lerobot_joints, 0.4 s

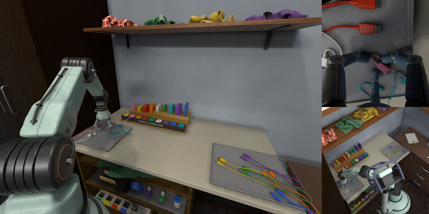R joints -32 55 72 -4 49 80, 519 328 4, -1 -1 -100, 70 -72 0, 32, tips 0 -24 133, 21 12 132, -21 12 132. Torso joints 309. Base. Camera -144 -360 551, 85 35 -40, 38 -93 0
{"j1.pos": -31.6, "j2.pos": 55.1, "j3.pos": 71.5, "j4.pos": -3.7, "j5.pos": 49.5, "j6.pos": 79.5, "grip.pos": 23, "thumb_x.pos": 0.0, "thumb_y.pos": -24.3, "thumb_z.pos": 132.6, "index_x.pos": 20.7, "index_y.pos": 12.4, "index_z.pos": 132.4, "middle_x.pos": -20.9, "middle_y.pos": 12.1, "middle_z.pos": 132.4, "t1.pos": 308.9, "forward.pos": 0.0, "left.pos": 0.0, "turn_left.pos": 0.0}

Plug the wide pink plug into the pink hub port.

{"j1.pos": -31.6, "j2.pos": 55.1, "j3.pos": 71.5, "j4.pos": -3.7, "j5.pos": 49.5, "j6.pos": 79.6, "grip.pos": 16, "thumb_x.pos": 0.0, "thumb_y.pos": -19.3, "thumb_z.pos": 132.6, "index_x.pos": 16.8, "index_y.pos": 9.4, "index_z.pos": 132.4, "middle_x.pos": -16.9, "middle_y.pos": 10.1, "middle_z.pos": 132.4, "t1.pos": 308.9, "forward.pos": 0.0, "left.pos": -0.1, "turn_left.pos": 0.0}
